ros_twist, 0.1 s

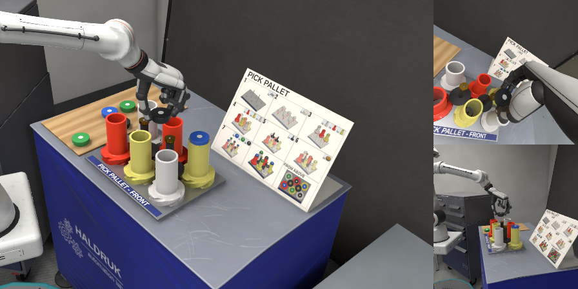R 564 40 267, 0 1 -100, 99 15 0, 51, tips 21 29 176, 34 102 178, 9 102 178, -15 61 79, -31 59 72. Base. Camera 166 -1123 1053, 36 72 -59, 91 -41 6

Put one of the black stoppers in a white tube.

twist: {linear: {x: -0.021, y: -0.176, z: -0.106}, angular: {x: 0.02, y: 0.00, z: 0.10}}
gripper: {position: 0.036}
thumb: {thumb_x: 0.000, thumb_y: 0.000, thumb_z: 0.000}
index: {index_x: 0.000, index_y: 0.000, index_z: 0.000}
middle: {middle_x: 0.000, middle_y: 0.000, middle_z: 0.000}
ring: {ring_x: 0.000, ring_y: 0.000, ring_z: 0.000}
little: {little_x: 0.000, little_y: 0.000, little_z: 0.000}
cmd_vel: {linear: {x: 0.000, y: 0.000}, angular: {z: 0.00}}
